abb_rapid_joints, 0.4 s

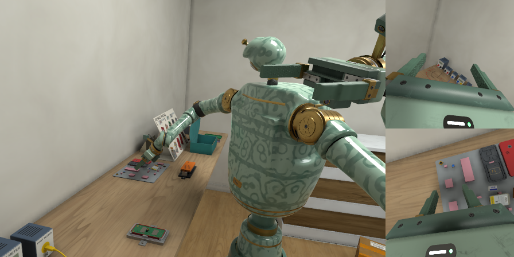R joints 18 76 -47 109 37 -66 -71, 431 -501 70, 53 -37 -77, -58 -82 -1, 58. L joints 9 65 57 127 -132 86 -1, 394 482 594, 100 -3 -7, -2 -99 16, 110. Torso joints 393. Base. Camera 666 784 608, -37 -90 -24, -93 36 6
T_ROB_R: MoveAbsJ [18.4,75.9,-47.2,108.8,37.2,-66.2,-71.4], vmax, fine, tool0;
T_ROB_R: g_MoveTo 58.4;
T_ROB_L: MoveAbsJ [9.0,65.4,57.5,126.7,-131.5,85.6,-0.6], vmax, fine, tool0;
T_ROB_L: g_MoveTo 110.0;
Set_torso [393.3];
Set_base [0.0,0.0,0.0];

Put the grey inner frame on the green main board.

T_ROB_R: MoveAbsJ [15.8,83.9,-48.4,96.2,37.1,-43.1,-82.2], vmax, fine, tool0;
T_ROB_R: g_MoveTo 62.8;
T_ROB_L: MoveAbsJ [9.0,65.4,57.5,126.7,-131.6,85.6,-0.5], vmax, fine, tool0;
Set_base [0.1,0.1,0.0];
